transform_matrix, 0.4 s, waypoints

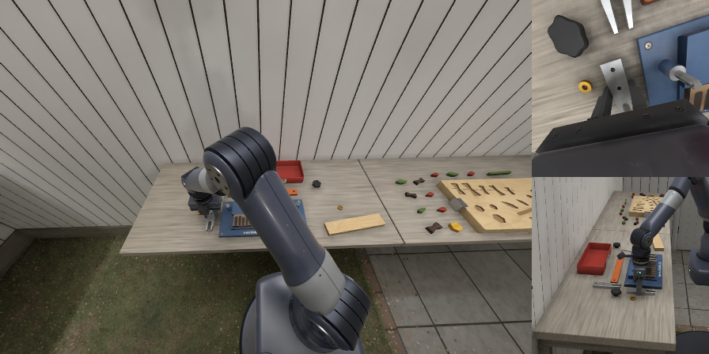R 401 364 14, 0 0 -100, 0 -100 0, 31. Base. Camera 19 152 673, 66 -3 -75, -4 -100 0
matrix: 1.000 -0.001 -0.003 0.401 -0.001 -1.000 -0.002 0.364 -0.003 0.002 -1.000 0.014; gripper: 0.031
base: 0.000 0.000 0.000

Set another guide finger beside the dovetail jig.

matrix: 1.000 0.000 -0.003 0.400 0.000 -1.000 -0.003 0.363 -0.003 0.003 -1.000 0.011; gripper: 0.044
